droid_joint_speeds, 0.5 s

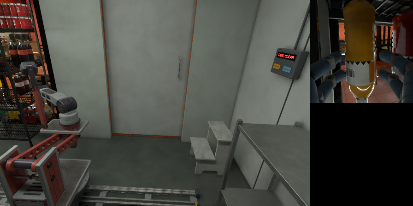R joints -58 80 75 46 -57 -108, 866 602 427, 92 31 -25, -32 95 0, 63, tips 18 -40 146, 18 38 147, -18 38 147, -18 -38 147. Torso joints 102. Base. Camera -1012 -782 1398, 92 1 -39, 3 -100 3

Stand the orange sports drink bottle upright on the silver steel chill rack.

[0.05, 0.05, -0.16, 0.00, 0.09, -0.08, 0.46, 0.000, -0.004, 0.000, 0.000, 0.008, 0.000, 0.000, 0.008, 0.000, 0.000, -0.010, 0.000, 0.000, 0.000, 0.000, 0.003]
